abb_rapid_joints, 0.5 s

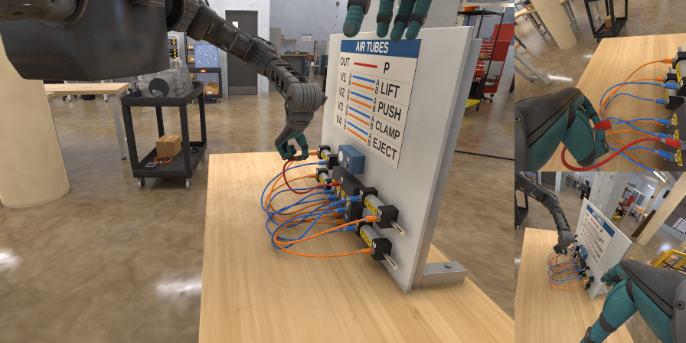R joints 107 62 -94 95 -53 75 148, 512 -244 590, -17 7 -98, 39 92 0, 96, tips 15 -12 123, 21 106 124, 4 106 125, -13 107 122. L joints 52 51 -82 112 -118 103 39, 390 270 235, 35 8 -93, 83 -48 27, 0, tips 18 -36 106, 18 -58 107, 6 -44 63, -10 -43 56. Torso joints 648. Base. Camera 478 -629 575, -22 90 -38, 97 24 0
T_ROB_R: MoveAbsJ [107.0,62.3,-93.8,94.7,-52.9,74.5,148.1], vmax, fine, tool0;
T_ROB_R: g_MoveTo 96.0;
T_ROB_R: Set_thumb [15.0,-12.1,123.1];
T_ROB_R: Set_index [21.1,105.7,124.2];
T_ROB_R: Set_middle [4.0,106.3,125.3];
T_ROB_R: Set_ring [-12.5,106.7,121.6];
T_ROB_L: MoveAbsJ [52.2,51.3,-82.3,112.4,-118.2,103.3,38.8], vmax, fine, tool0;
T_ROB_L: g_MoveTo 0.3;
T_ROB_L: Set_thumb [17.9,-36.0,105.5];
T_ROB_L: Set_index [18.3,-58.4,107.3];
T_ROB_L: Set_middle [6.1,-44.3,63.0];
T_ROB_L: Set_ring [-10.0,-42.6,56.2];
Set_torso [647.8];
Set_base [0.0,0.0,0.0];

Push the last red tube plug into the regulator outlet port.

T_ROB_R: Set_thumb [14.9,-12.0,123.1];
T_ROB_L: MoveAbsJ [55.5,57.1,-87.2,114.8,-129.1,93.5,8.1], vmax, fine, tool0;
T_ROB_L: g_MoveTo 0.0;
T_ROB_L: Set_thumb [20.9,-55.9,93.2];
T_ROB_L: Set_index [23.3,-38.4,93.7];
T_ROB_L: Set_middle [6.1,-44.3,62.9];
T_ROB_L: Set_ring [-9.9,-41.7,56.7];
